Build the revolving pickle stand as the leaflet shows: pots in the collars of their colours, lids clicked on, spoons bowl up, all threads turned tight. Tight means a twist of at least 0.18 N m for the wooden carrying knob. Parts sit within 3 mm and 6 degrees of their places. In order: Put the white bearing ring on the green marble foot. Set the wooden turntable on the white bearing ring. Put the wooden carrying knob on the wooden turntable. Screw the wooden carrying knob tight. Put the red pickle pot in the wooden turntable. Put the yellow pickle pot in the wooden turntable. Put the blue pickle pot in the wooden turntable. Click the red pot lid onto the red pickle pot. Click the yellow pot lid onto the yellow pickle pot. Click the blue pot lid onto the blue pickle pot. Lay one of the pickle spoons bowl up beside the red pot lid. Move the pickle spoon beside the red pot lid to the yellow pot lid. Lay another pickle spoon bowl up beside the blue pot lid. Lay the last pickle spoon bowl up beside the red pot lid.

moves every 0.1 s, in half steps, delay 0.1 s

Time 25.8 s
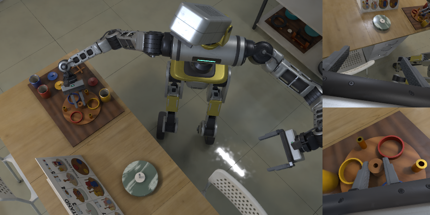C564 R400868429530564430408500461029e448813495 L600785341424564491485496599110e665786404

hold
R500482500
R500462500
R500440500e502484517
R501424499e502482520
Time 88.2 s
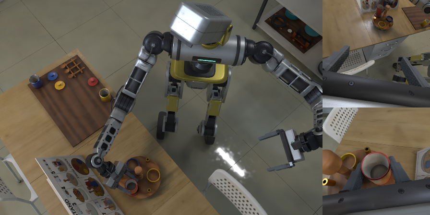C564 R474852323571560464455500411053e463816410 L600785341424564491485496599110e665786404

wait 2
R503500500
R504502499
R506502497500500497500
R504502499
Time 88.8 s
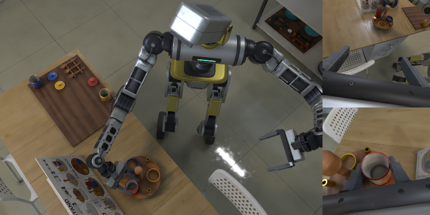C564 R475852323572560464455500411053e463816409 L600785341424564491485496599110e665786404

R503504500
R501508501
R500510500
R500512500
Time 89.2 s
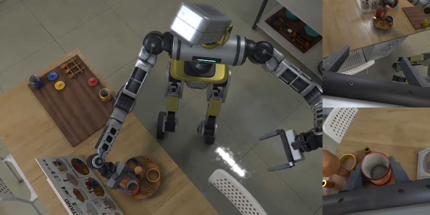C564 R475854323572560464455501411053e463817409 L600785341424564491485496599110e665786404

R501510499
R500510500
R500508500
R500508500
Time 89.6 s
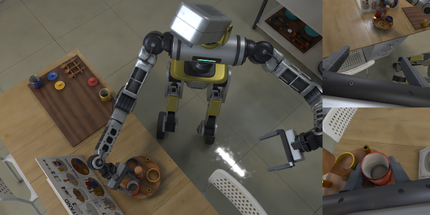C564 R475856323572560464455500411053e464816409 L600785341424564491485496599110e665786404

R500506500
hold
hold
R500500500500500500510
hold
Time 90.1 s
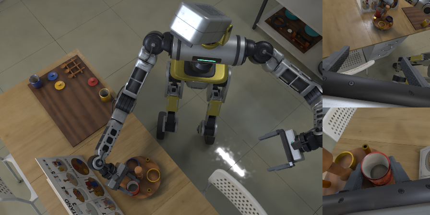C564 R475857323572560464455500411053e464816409 L600785341424564491485496599110e665786404

hold
hold
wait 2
R484496509
R468492518
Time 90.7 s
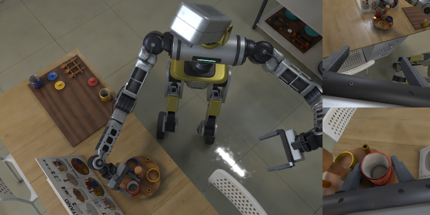C564 R474856324572560464455500411063e463816409 L600785341424564491485496599110e665786404

R453490529500502500500
R447488540500504500500e477516534
R444486563501508501500e477536564
R444486585501514504504e475548592
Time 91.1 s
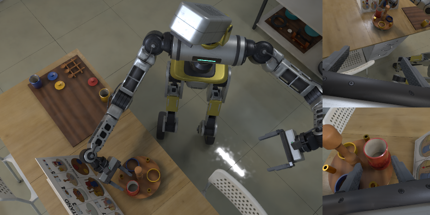C564 R463854333570560462452500412063e458820418 L600785341424564491485496599110e665786404

R449488599503522506500e480552615
R455492605505530506503e489548625
R460494608507534507500e499540627
R464494610507534507500e509530624
